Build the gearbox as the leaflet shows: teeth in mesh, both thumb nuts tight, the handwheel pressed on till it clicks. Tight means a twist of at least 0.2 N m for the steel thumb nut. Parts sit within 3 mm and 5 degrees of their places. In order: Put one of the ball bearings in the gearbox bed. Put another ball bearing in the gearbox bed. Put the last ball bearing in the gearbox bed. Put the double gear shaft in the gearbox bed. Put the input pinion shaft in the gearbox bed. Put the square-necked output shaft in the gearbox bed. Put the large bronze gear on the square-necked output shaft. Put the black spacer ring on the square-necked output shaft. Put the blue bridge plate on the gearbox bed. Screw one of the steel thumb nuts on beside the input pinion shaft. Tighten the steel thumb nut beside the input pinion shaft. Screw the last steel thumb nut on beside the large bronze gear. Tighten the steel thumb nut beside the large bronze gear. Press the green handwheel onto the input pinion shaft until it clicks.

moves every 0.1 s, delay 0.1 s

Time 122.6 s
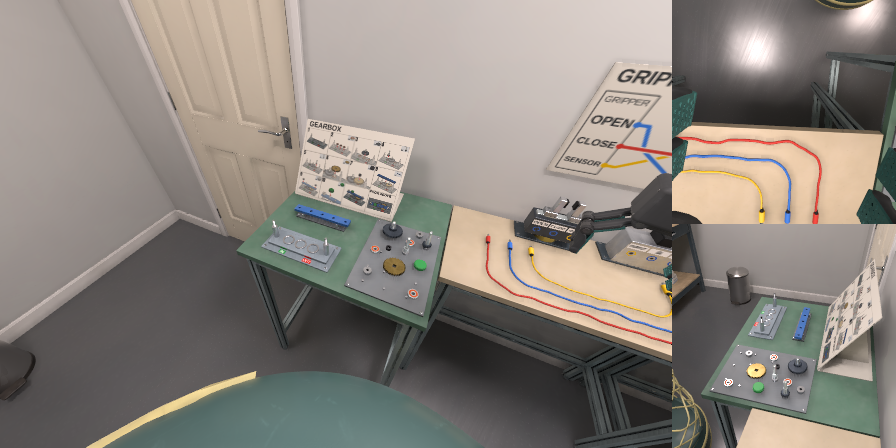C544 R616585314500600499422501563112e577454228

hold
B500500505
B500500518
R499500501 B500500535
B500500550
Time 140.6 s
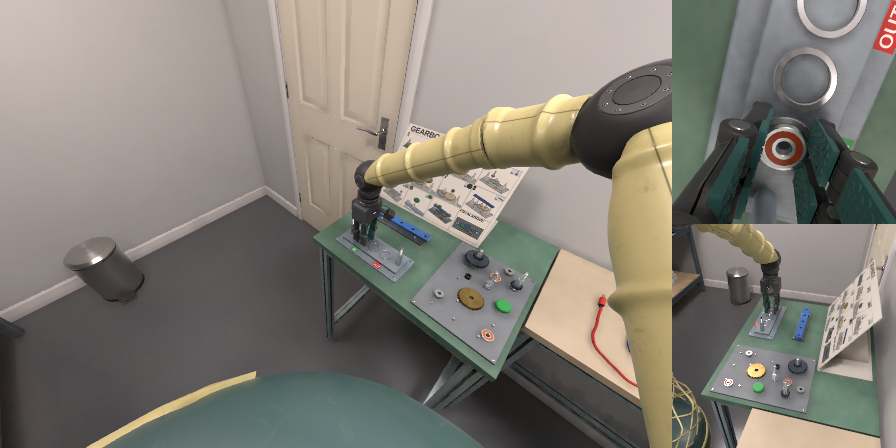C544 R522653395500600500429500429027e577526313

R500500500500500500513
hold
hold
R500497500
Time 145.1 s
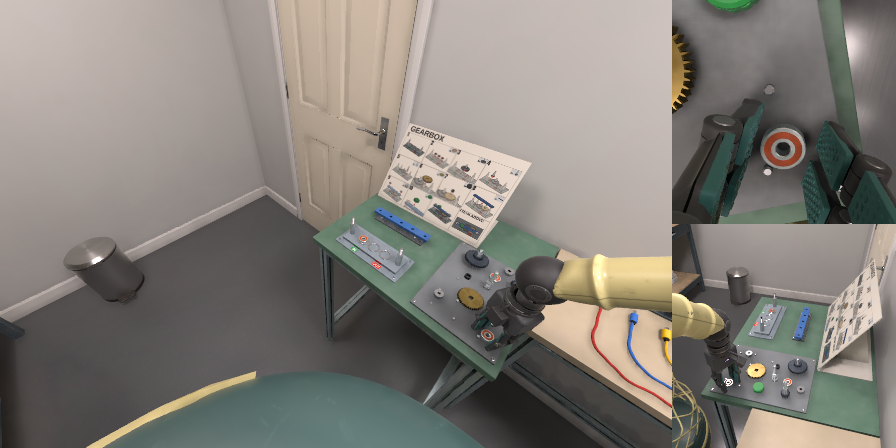C544 R592656315500600500526500403040e648516246

hold
hold
R500500500
R500497500
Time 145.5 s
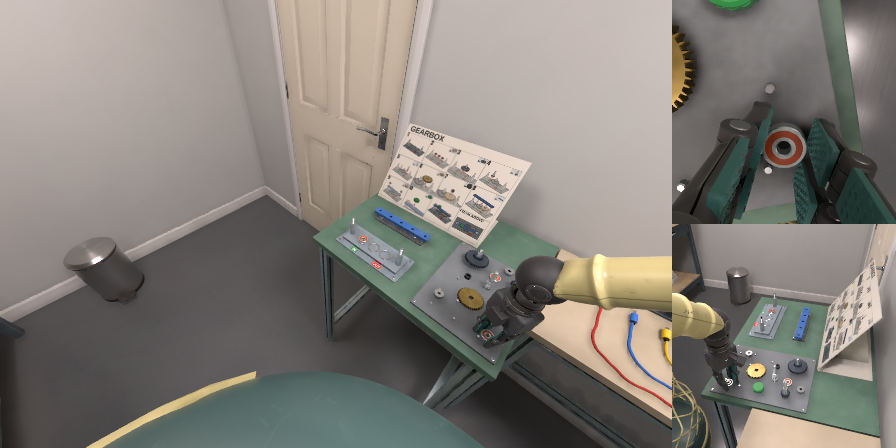C544 R592656315500600500526500403027e648516246

R500490501
R495480506500502500500e497492495
R487472514500506500500e492487501
R479470523500510500500e484484512
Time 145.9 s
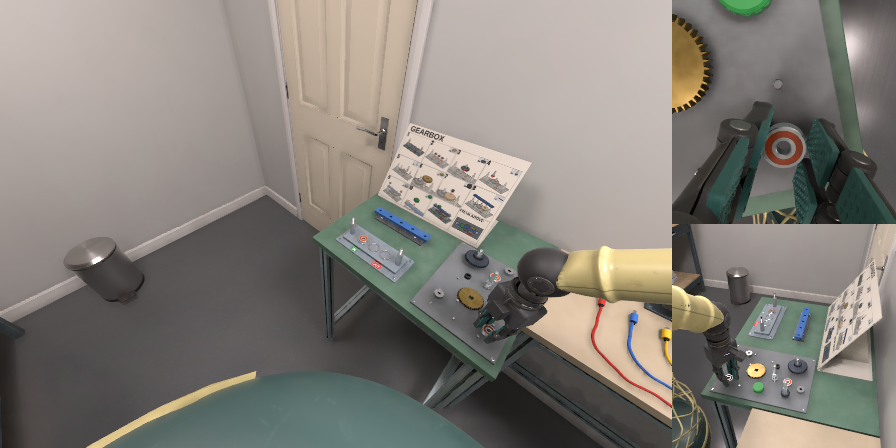C544 R589648318500600501522501402027e646513245

R472473532499514500500e478485524
R467479536499516500500e474488532
R466484538500517501500e471490535
R465487540501517501500e470492536
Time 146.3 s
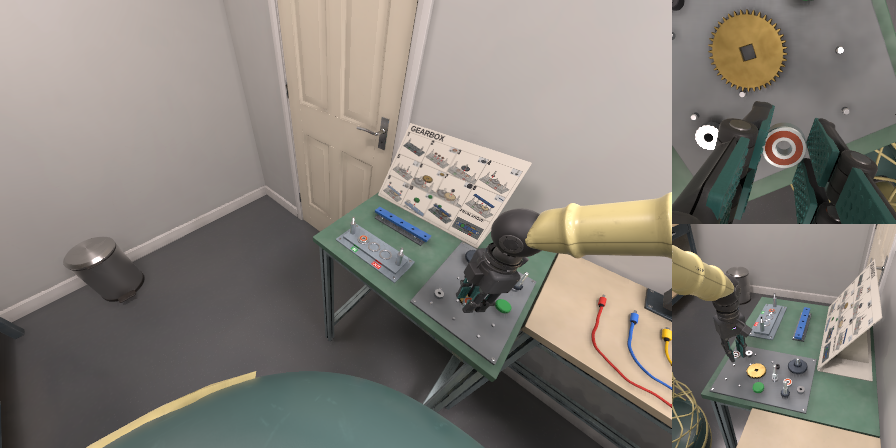C544 R577638332500600500499500400027e635506258

R465488540501517500500e469494536
R464490540500516500500e467496536
R464491540500516501500e466498535
R464492541501517501500e466499533
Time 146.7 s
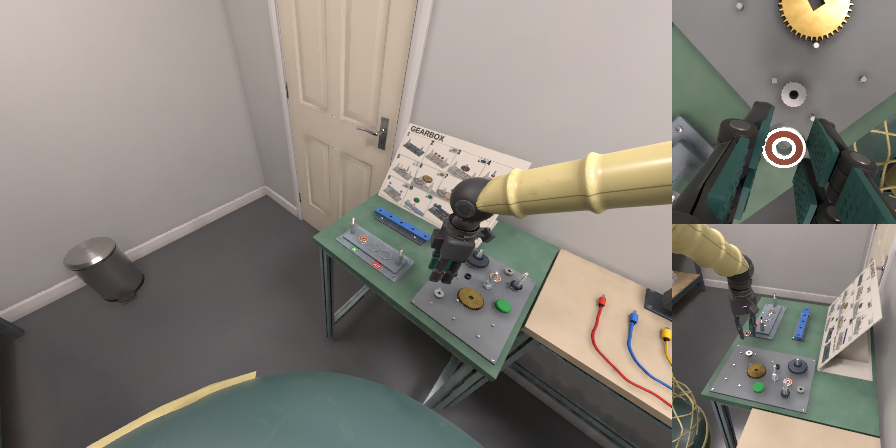C544 R561634350500600499474499404027e621505274

R465492540501517500500e465500532
R464493540501517500500e464502531
R464495540501517500500e463504530
R465498540501517500500
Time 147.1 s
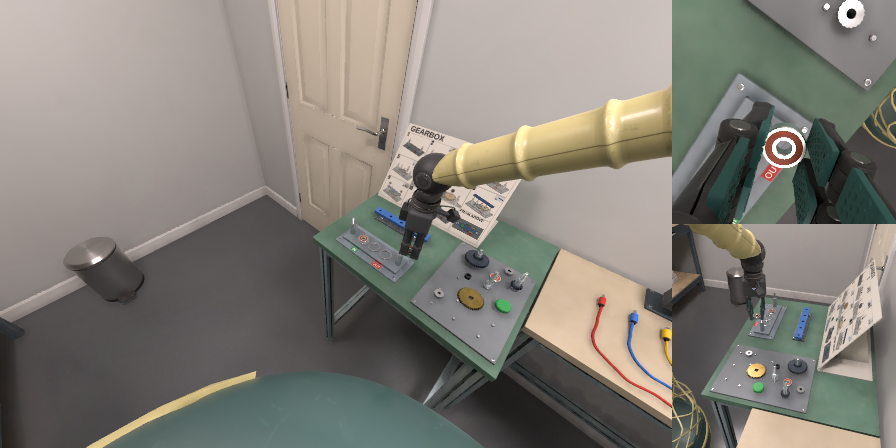C544 R546631368500600500450500414027e605506288

R465501541500517500500
R467509538500515501500
R472519532501512500500e470520528
R481528522501508500500
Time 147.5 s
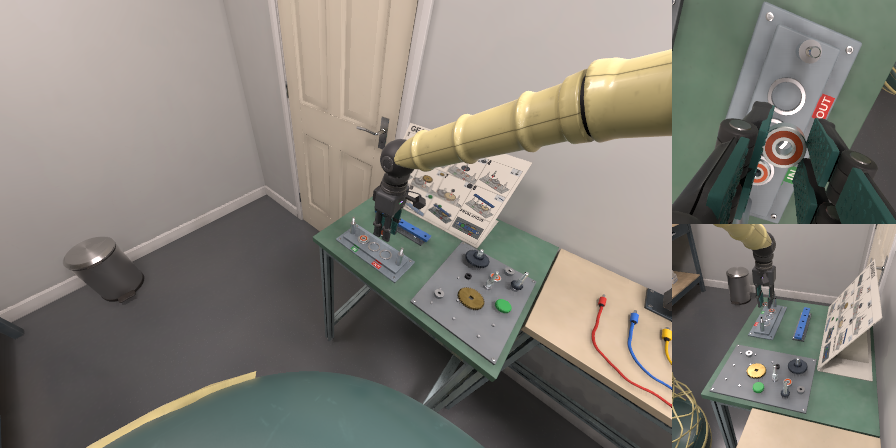C544 R532635384500600499432499427027e590512301

R491534510
R498533502
R502524500
R501515499501500500500
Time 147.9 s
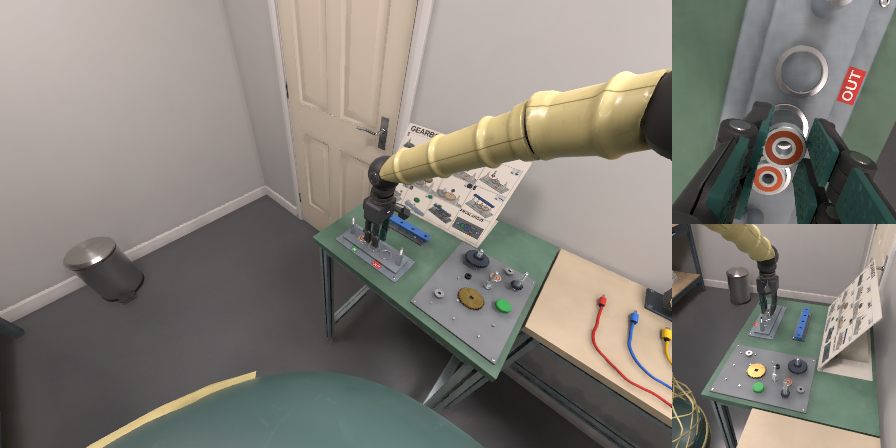C544 R529648387500600499430500429027e585519307

R501508499
hold
R500501500
hold
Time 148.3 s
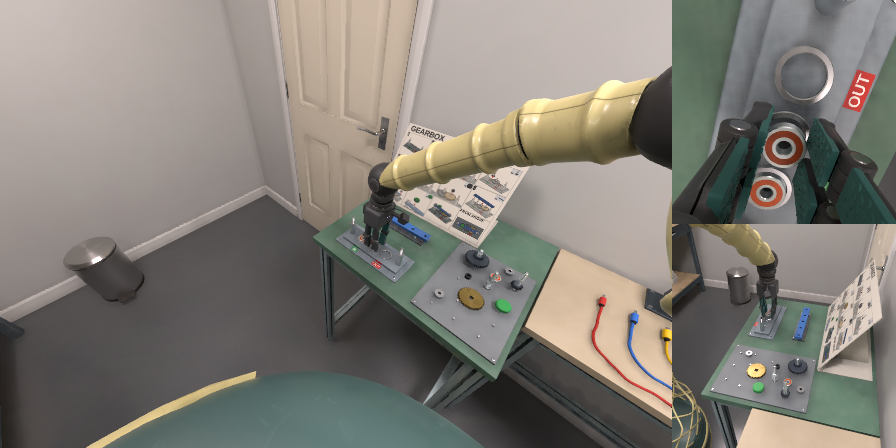C544 R530650387500600500429500429027e585520307

R500500500
R501499500
hold
R500500500
R499502500
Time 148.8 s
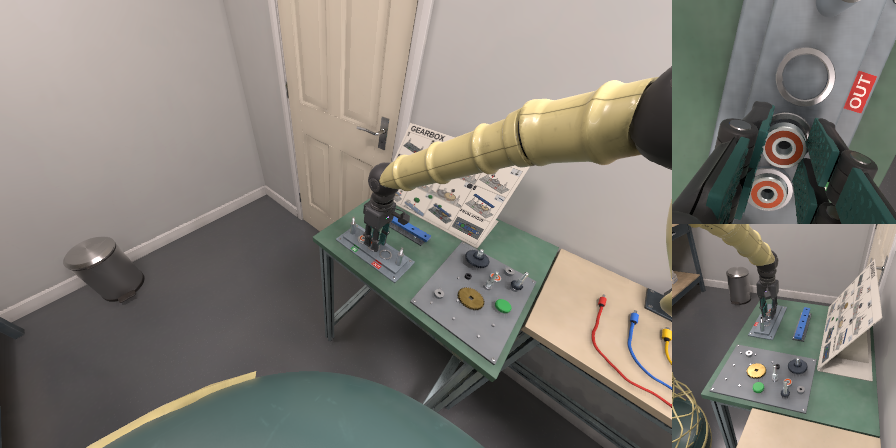C544 R530650387500600500429500429027e585520307

R499503499
R500504499
R500504500
R500504500
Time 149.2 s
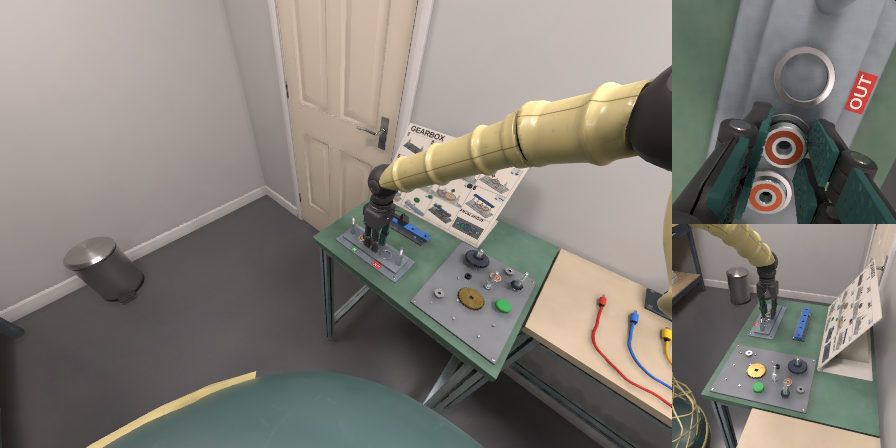C544 R530652387500600500429500429027e585521308

R500504500
hold
hold
R500501500500500500515
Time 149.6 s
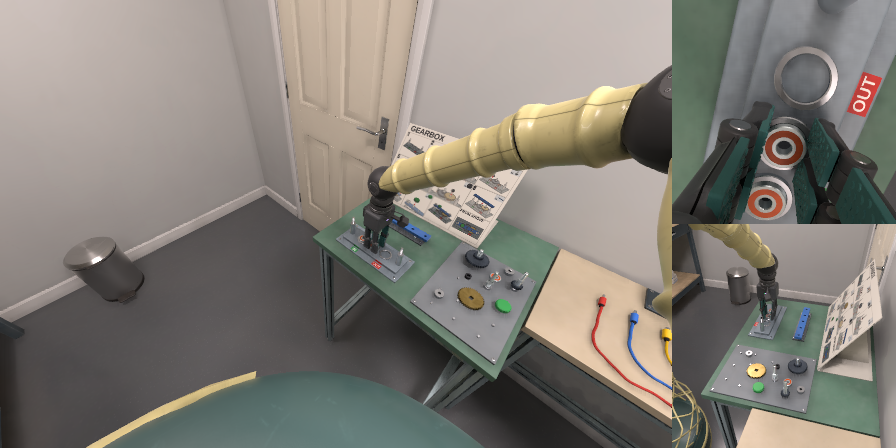C544 R530653387500600500429500429027e585521308

R500501500500500500509
hold
hold
R500499500
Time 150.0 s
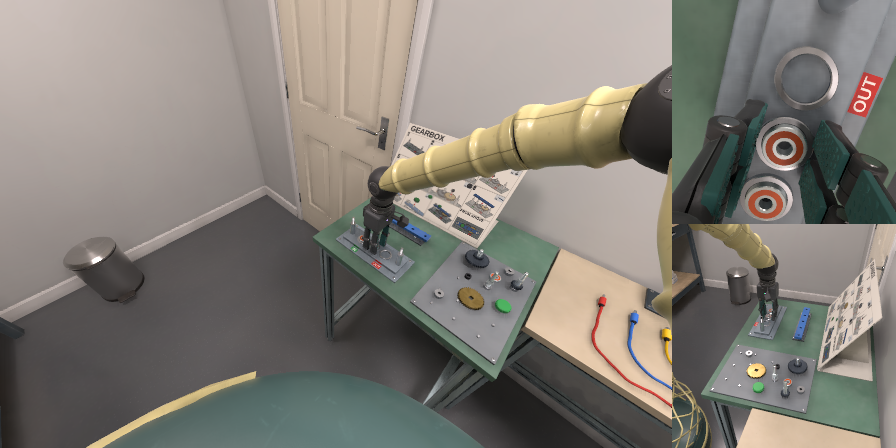C544 R530653387500600500429500429036e585522308

R500493500e504498498
R501484499
R504472498
R510464496
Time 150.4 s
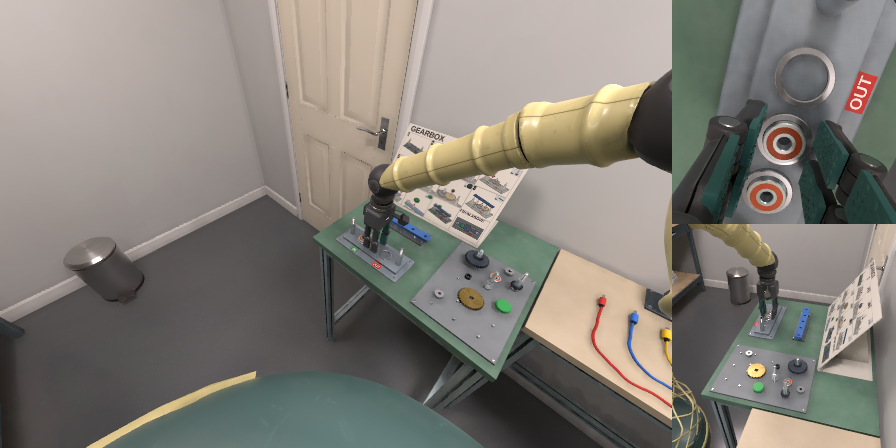C544 R530648386500600500429500429036e586518306

R525464491500501500500e521478478
R540471487e532481473
R549478484500501500500e535485472
R551484483e535488472
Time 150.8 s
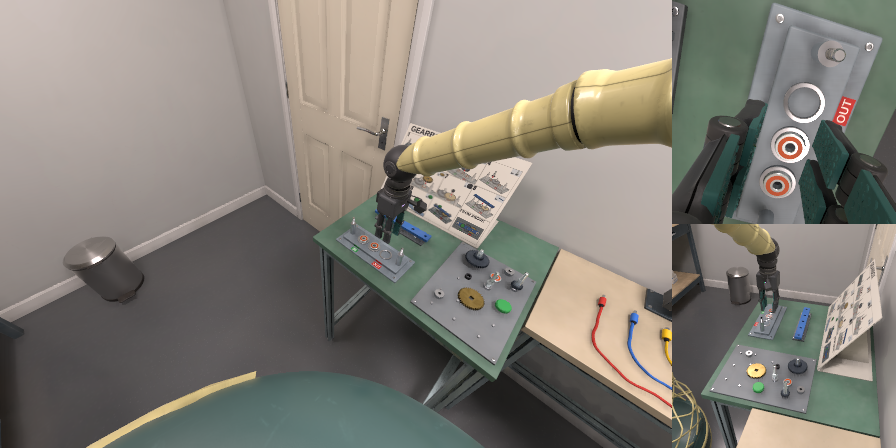C544 R543634382500600501429500430036e598509295

R551489483499501500500e534491473
R552492483499502500500e533494473
R553494483e532495472
R553494482500501500500e531496471
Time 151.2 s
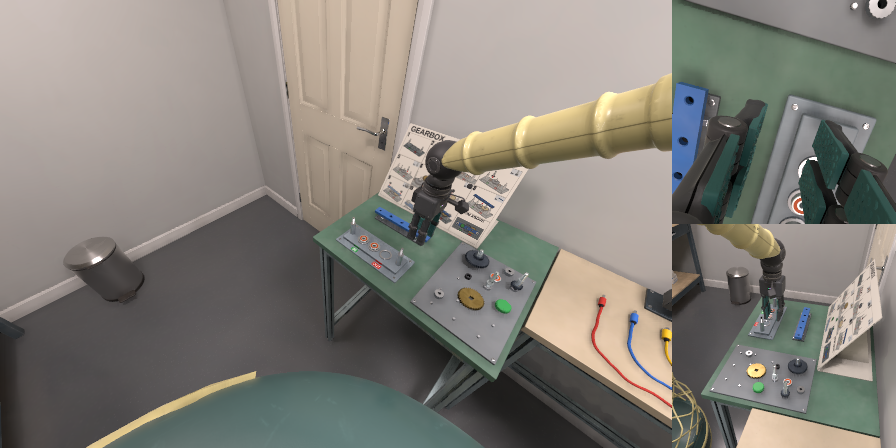C544 R565630375500600500427500431036e613506282

R553494482500502499500e531498471
R553495482e529500471
R553498483499501500500
R552501483499501500500
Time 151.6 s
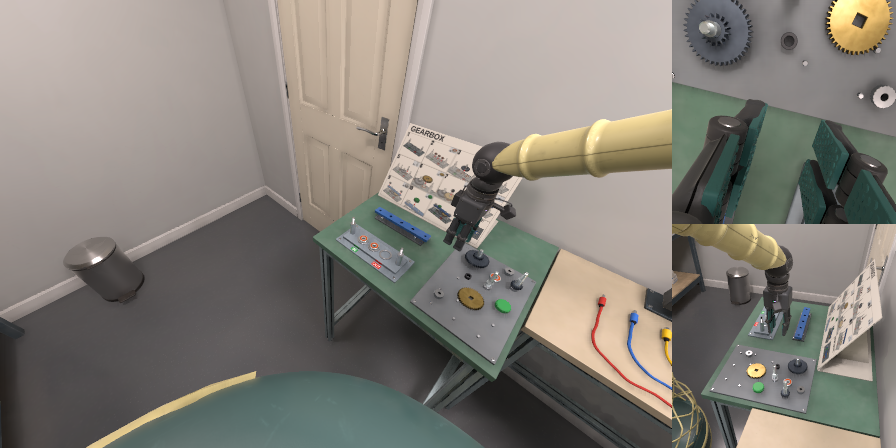C544 R588627367500600500426500433036e626506269

R552504483e525505475
R550509483500501499500e525509477
R543520486500502499500
R532530490
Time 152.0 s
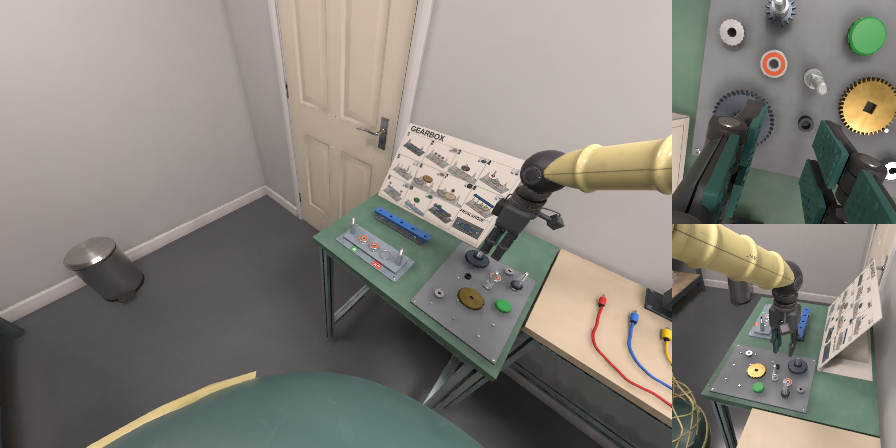C544 R610631359500600500425500434036e636510260

R517537495
R505540499500500500500e506520512
R500533500e503517512
R499522500e501511508
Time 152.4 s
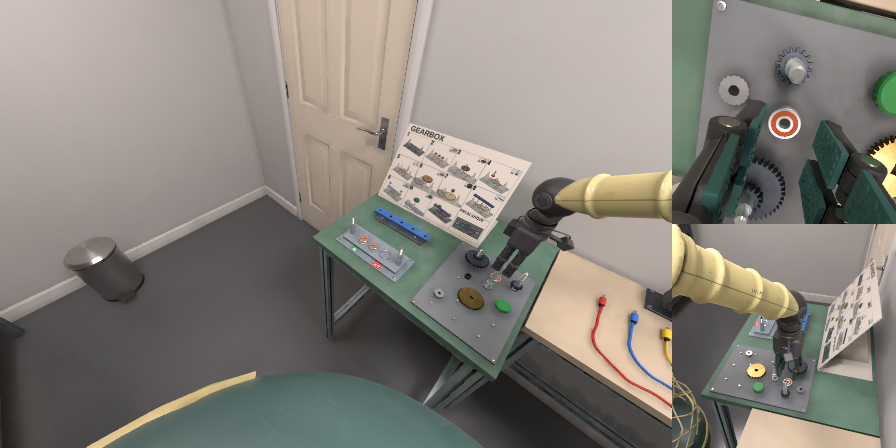C544 R617647357500600500424499435036e639518263

R499511500
R498505500
hold
hold
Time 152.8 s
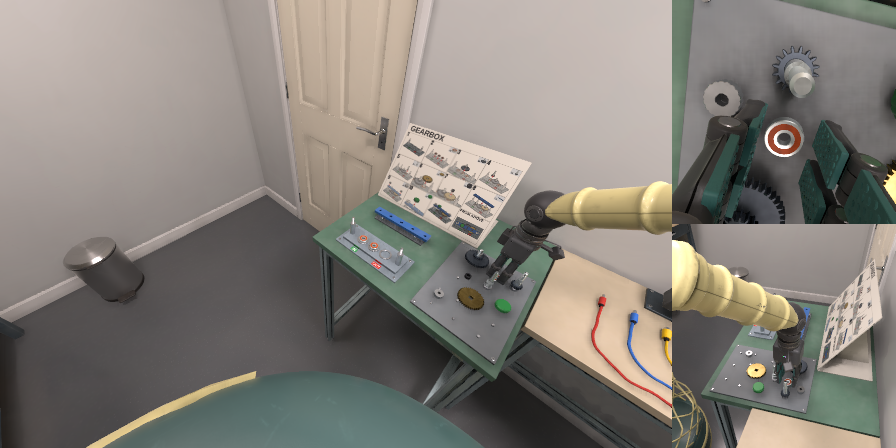C544 R617651357500600500424500435036e639519265

R500500500
hold
R500501500
R499505500
R499510500
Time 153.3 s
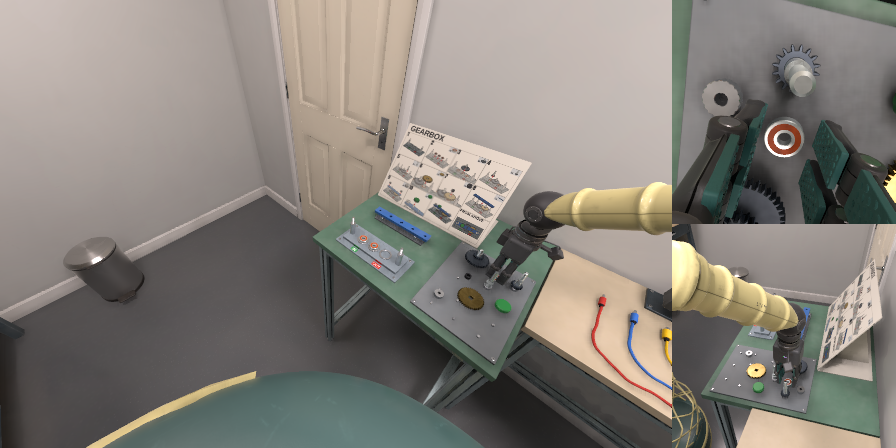C544 R617652357500600500424500435036e639520265

R499511501
R500508501
R500504500
hold
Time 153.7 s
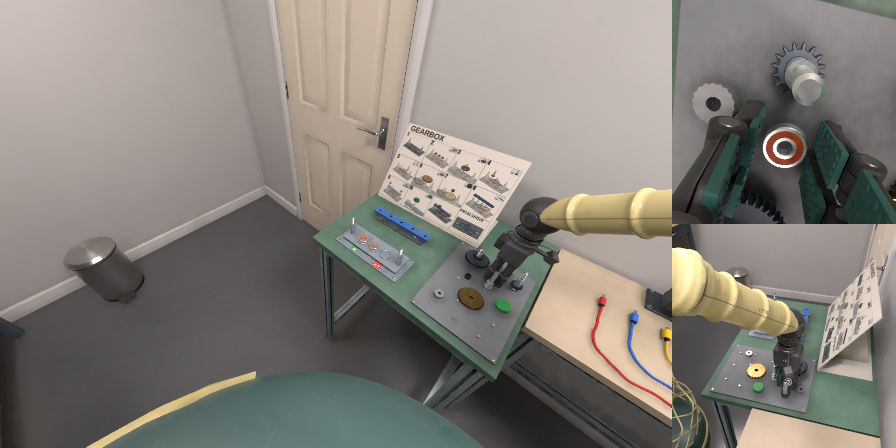C544 R617656357500600500424500435036e639521267

hold
R499500500
hold
hold
R500500500500500500464
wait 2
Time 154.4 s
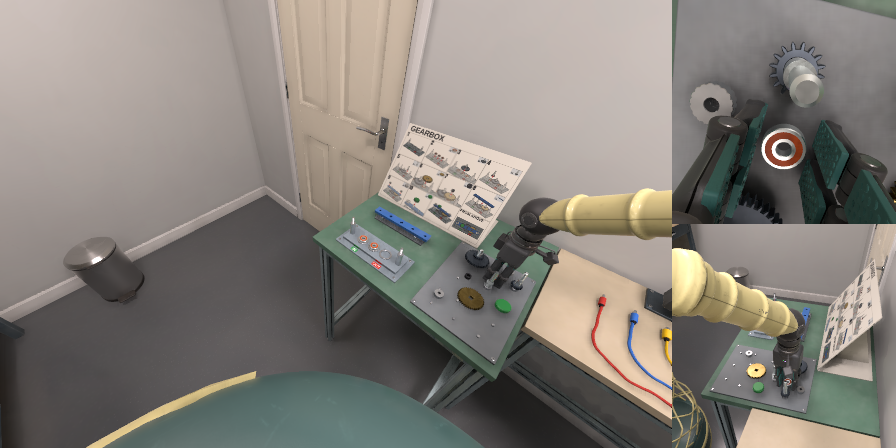C544 R616656357500600500424500435028e639521267

hold
hold
hold
R500496500
R500489500
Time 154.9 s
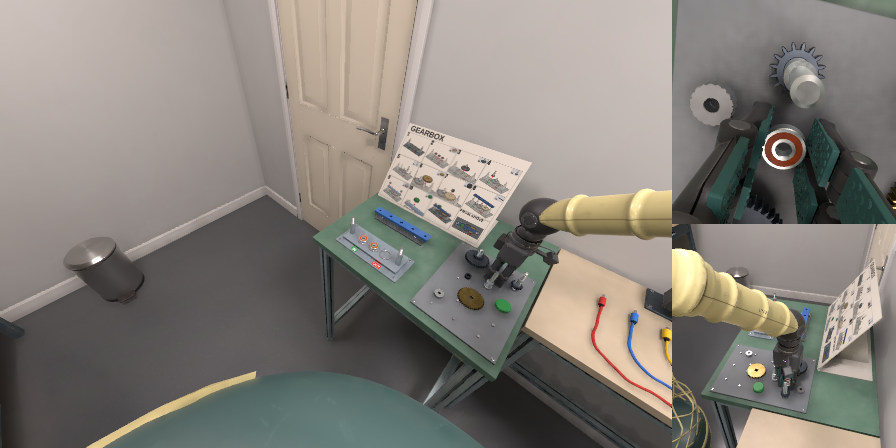C544 R616656357500600500424500435027e639521267

R499476500e500489491
R499462500e500482485
R496454500e497478484
R490454502e494478487
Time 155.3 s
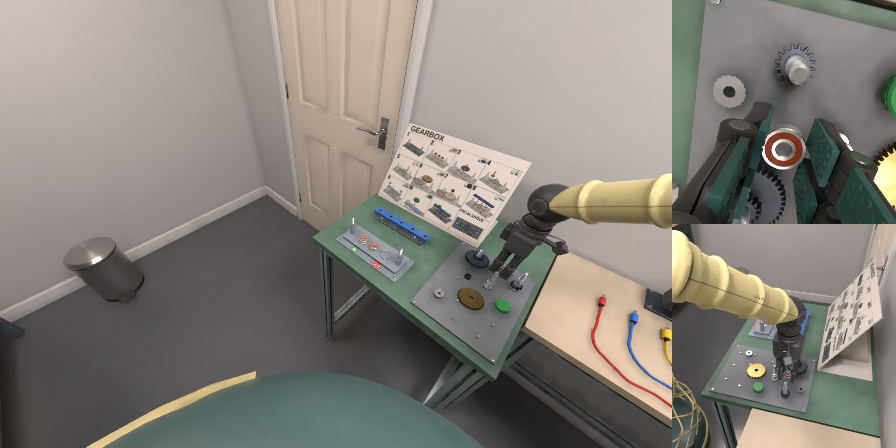C544 R616641358500600501424500435027e638514261

R478461506499499500500e488480497
R462470510e481482508
R451480513500499500500e477485516
R448486514500498500500e475489520
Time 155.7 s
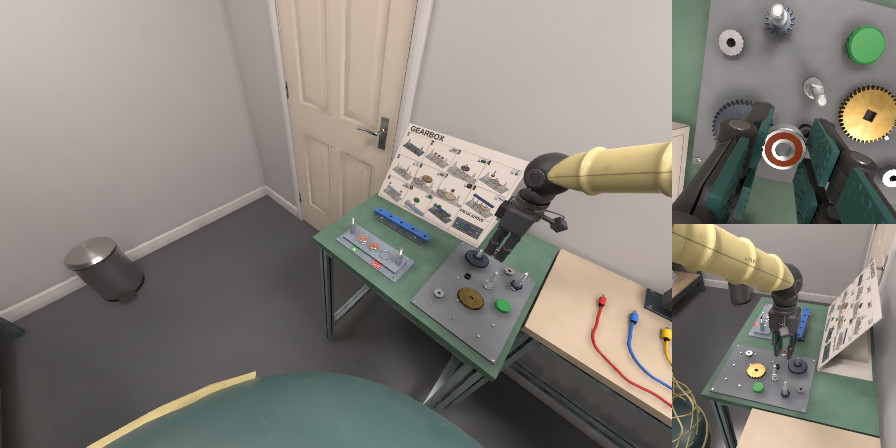C544 R601628361500600500425500434027e631506263

R448491514e474492523
R446494514500499500500e474494524
R446497514500499500500
R445498514500498501500
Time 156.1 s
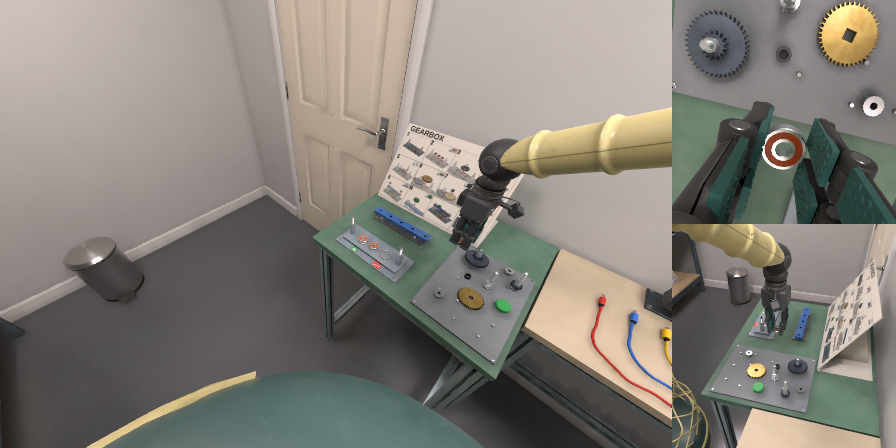C544 R578625368501600500426501432027e619503274

R445500514500498501500
R445502514e470502526
R446506514500499500500e470505526
R447510514500498500500e469507527
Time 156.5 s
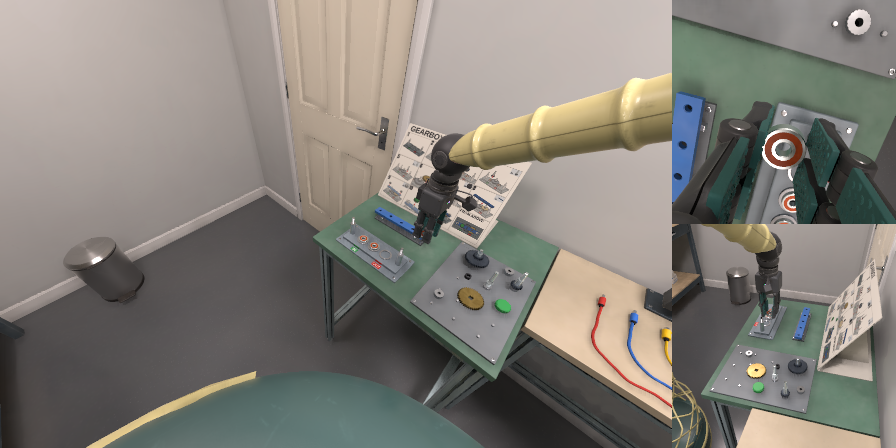C544 R555626374501600499428500431027e605503286

R453517513
R462527510501499501500
R475536506
R490541503e491522519
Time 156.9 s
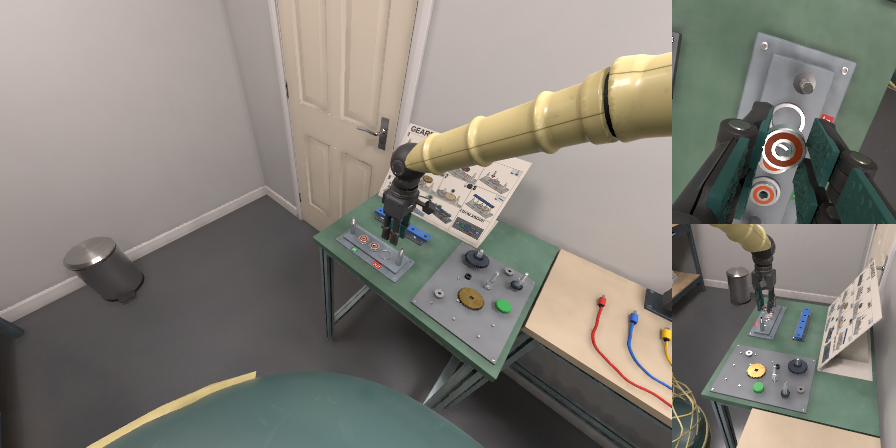C544 R538637378501600499429500429027e593509297

R498537500e497520514
R502527500e499514509
R501516499e499509506
R500508499
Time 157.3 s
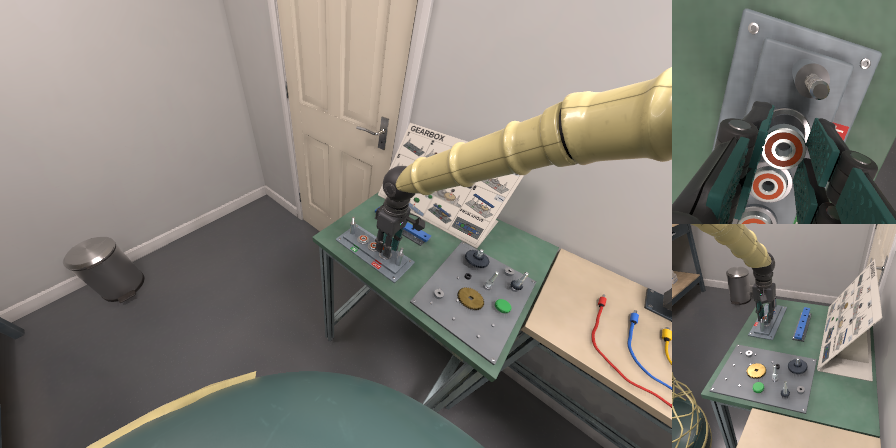C544 R538649378500600500429500429027e592516302

R500504500
hold
hold
R500500499
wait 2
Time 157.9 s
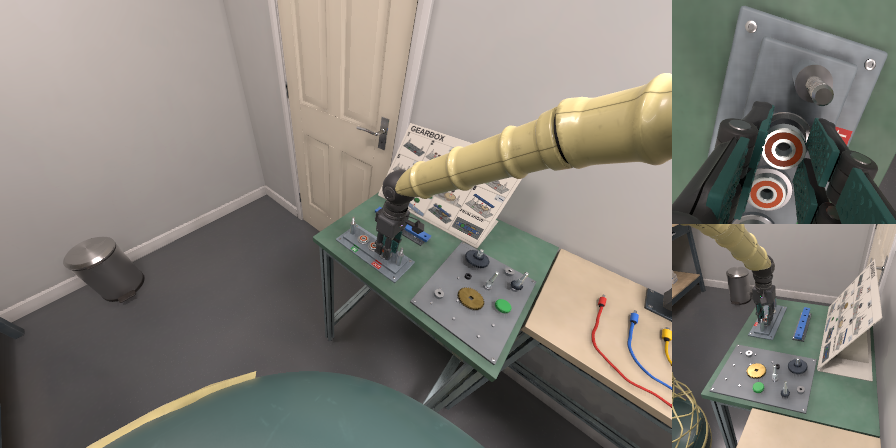C544 R538650378500600500429500429027e592516302

hold
R500501500
R500502500
R500504500
R500504500
R500504500
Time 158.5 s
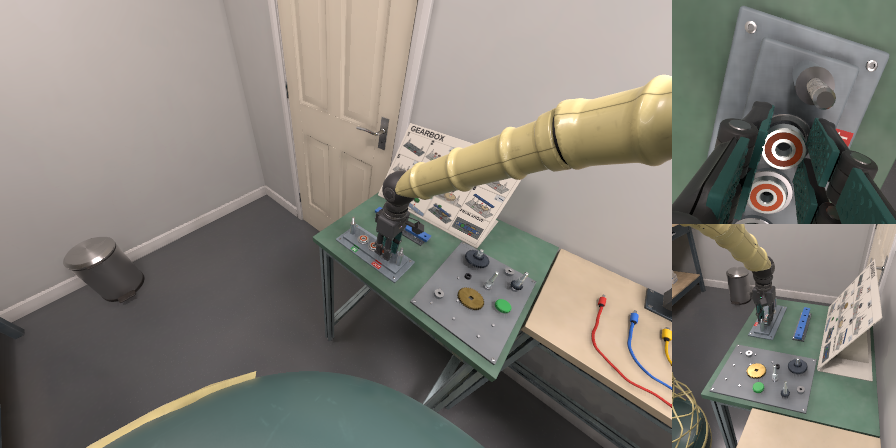C544 R538652378500600500429500429027e592517303

R500503500
R500502500
hold
hold
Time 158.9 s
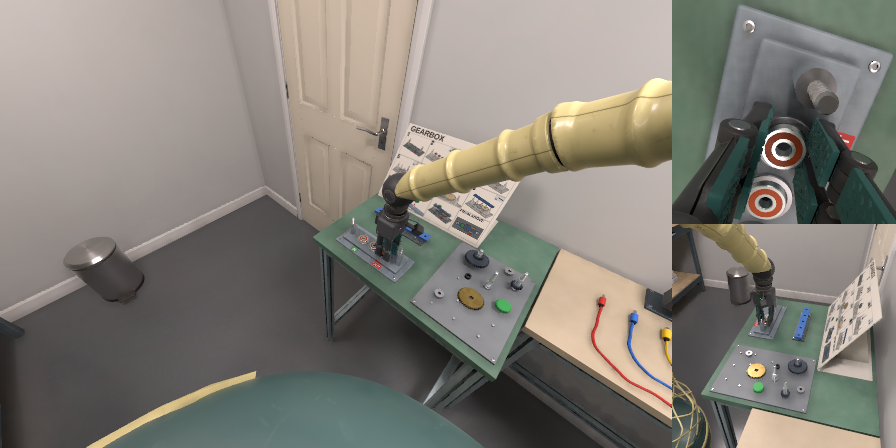C544 R538653378500600500429500429027e592517303

hold
R500500500500500500514
R500500500500500500509
hold
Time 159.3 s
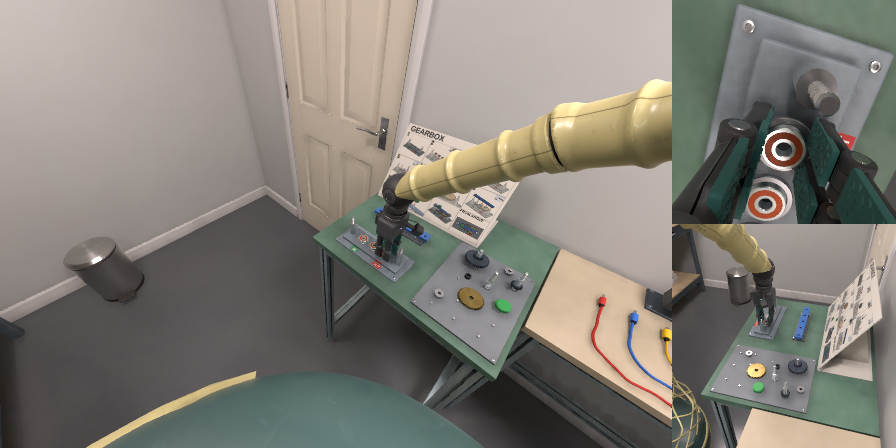C544 R538653378500600500429500429039e592518303

hold
hold
hold
R500497500
R500490500
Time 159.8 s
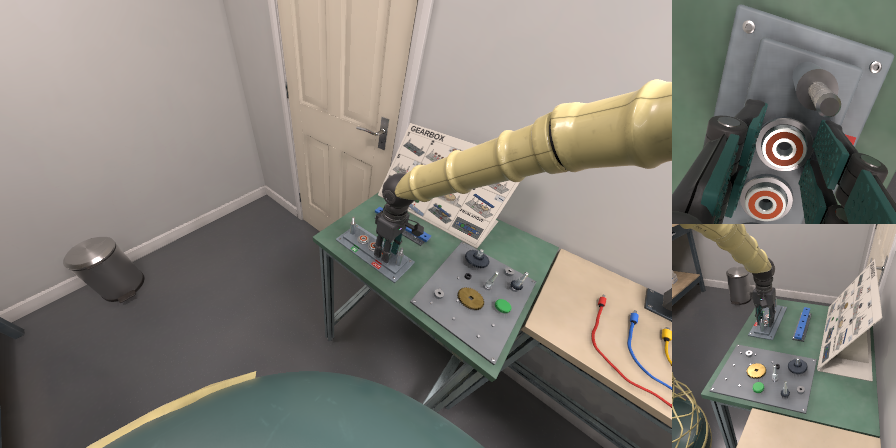C544 R538653378500600500429500429036e592517303

R500479500
R500467500
R504460499e507480484
R511461498e513482482
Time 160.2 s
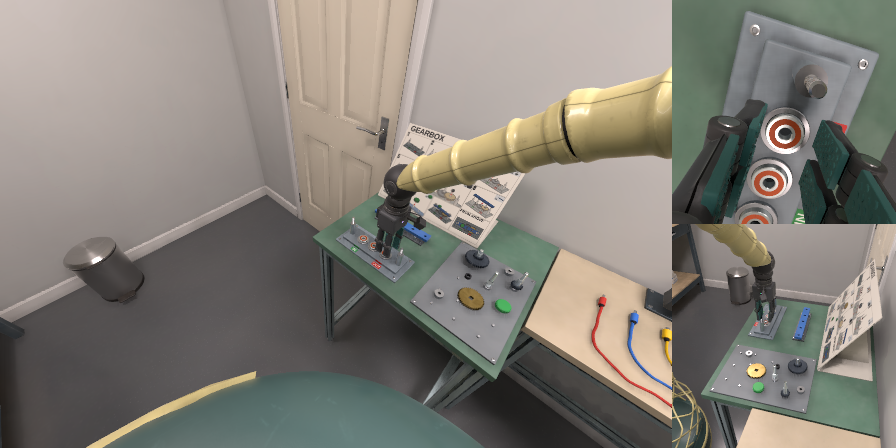C544 R538642379500600500429500429036e593510298

R524469498e519487481
R539480498e526493480
R549489497e531499480
R552496496e532502481
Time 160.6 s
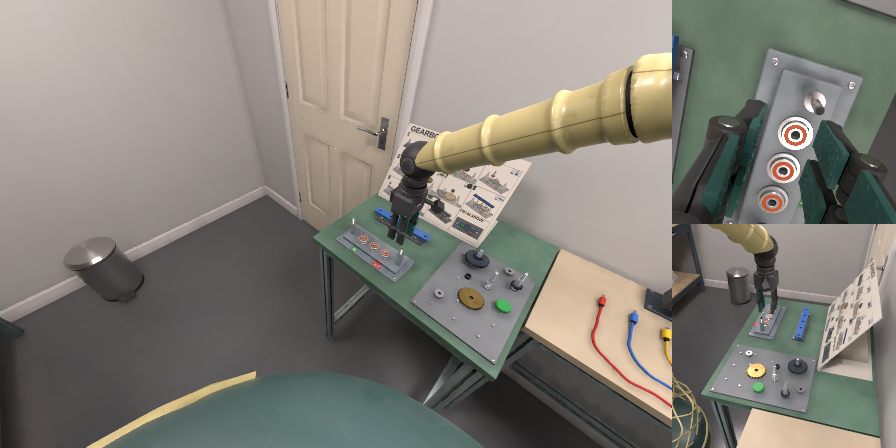C544 R551630377500600500429500429036e604506289

R553501496e530505482
R552504496e529507483
R552506496500500499500e528508484
R553507496e526508484
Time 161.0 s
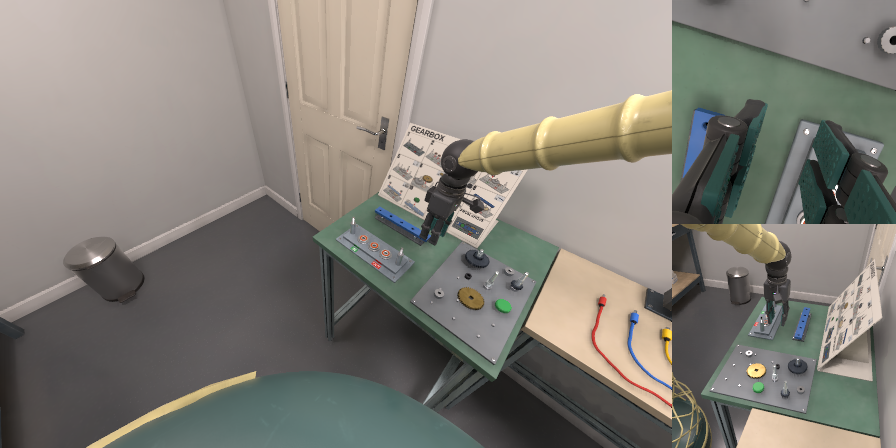C544 R574631376500600500429500429036e617509281

R553507496e526510484
R552508496e525511484
R548508497e522511486
R542508497
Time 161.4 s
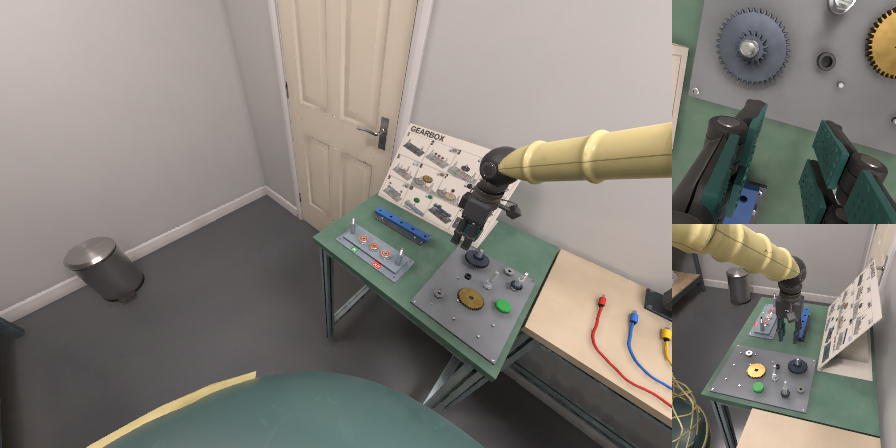C544 R596634374500600500429500429036e628514275

R531508497
R518509499
R508508500
R503506500
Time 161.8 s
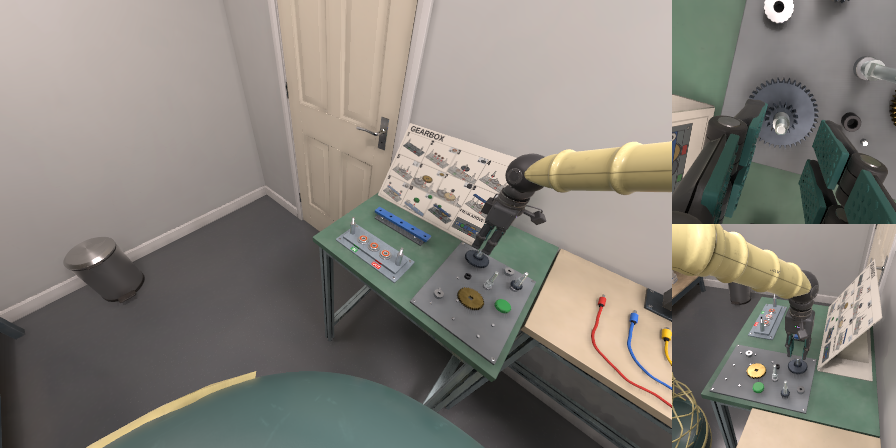C544 R608638373500600500429500429036e632518273

hold
R499500500
R498500500
hold
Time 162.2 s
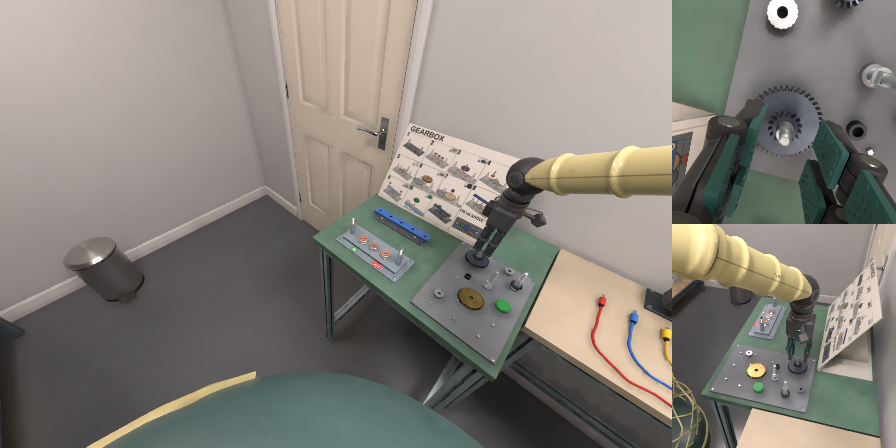C544 R608639373500600500429500429036e632518273

hold
R499504500
R499509500
R499515500
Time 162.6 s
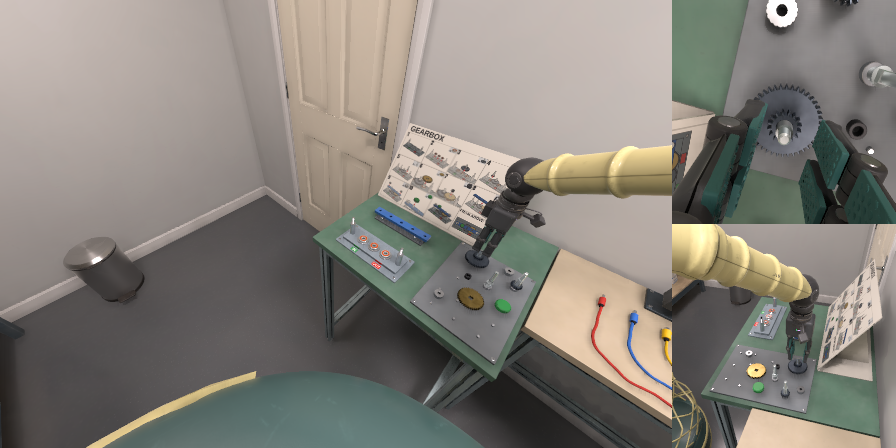C544 R608641373500600500429500429036e632519274

R500518500e503511505
R500515500
R500509500
R499503500
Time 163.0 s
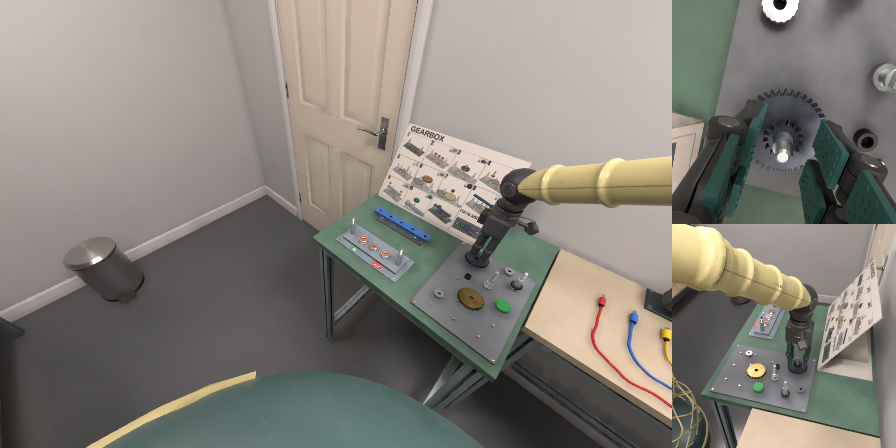C544 R608647373500600500429500429036e632522276

hold
hold
hold
R500500500500500500464
hold
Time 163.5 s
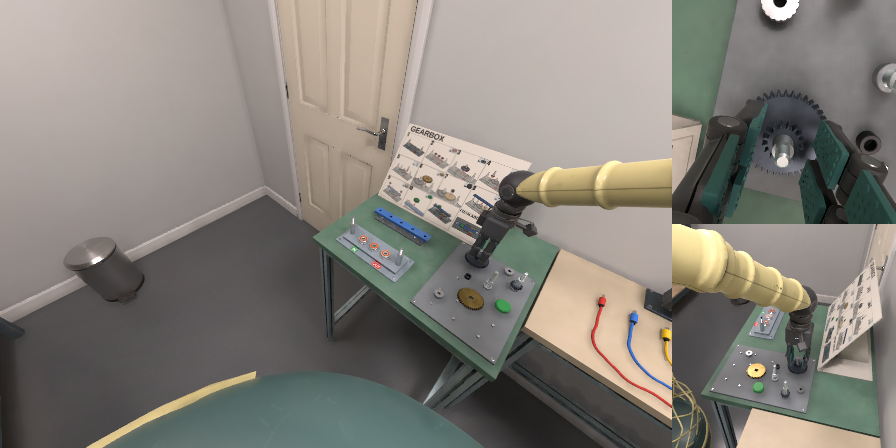C544 R608648373500600500429500429036e632522276

hold
hold
hold
hold
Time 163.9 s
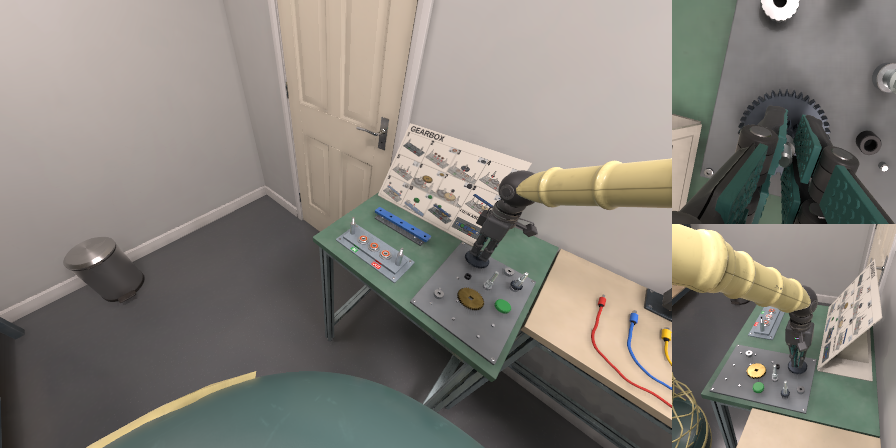C544 R608648373500600500429500429009e632522276

R500496500
R500489500
R492480501
R478472503
R463472506e484484505
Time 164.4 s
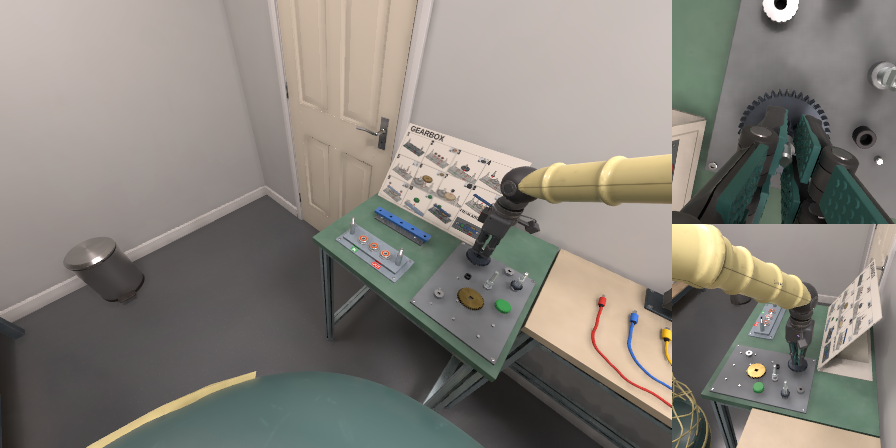C544 R605642373500600500429500429009e630518275

R453480509
R448490509
R446495509
R445497509e473496521
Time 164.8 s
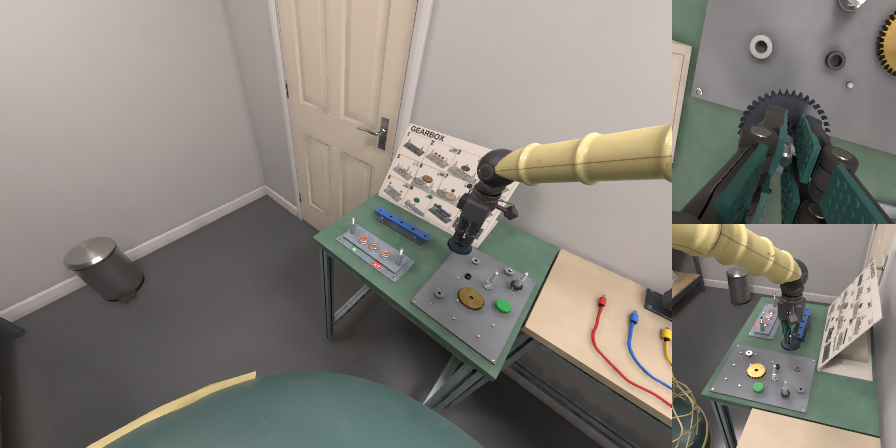C544 R586635377501600500429500429009e619512282

R445500509
R445503509
R444503510e469501522
R444502510
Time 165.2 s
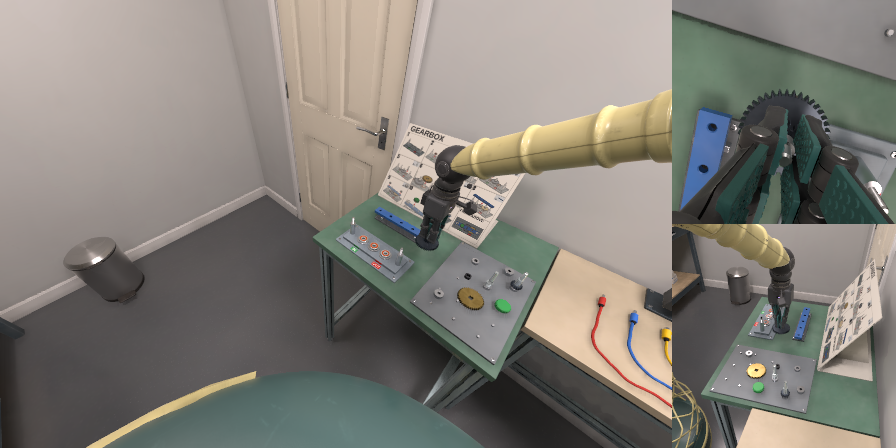C544 R562636381501600500429500429009e605512292

R445503509
R448503508
R453504507e472506517
R464505506e480508514
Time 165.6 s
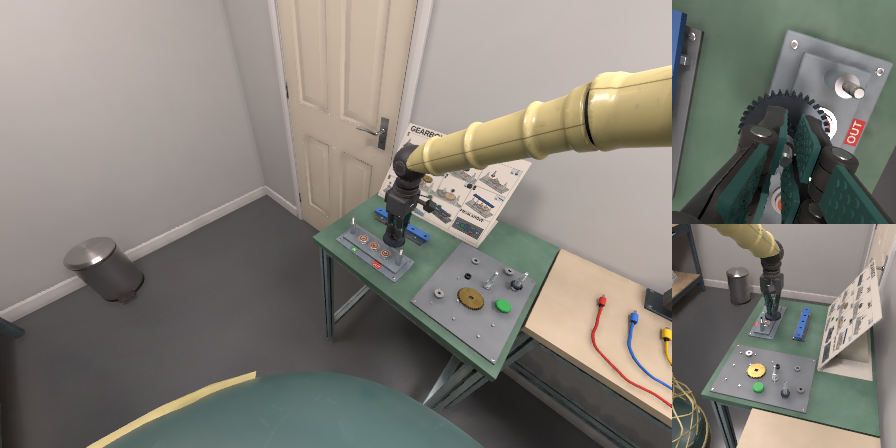C544 R539637385501600500429500429009e591513301

R478507504e487507510
R490506502e493504505
R496505500e498502502
Re500501501
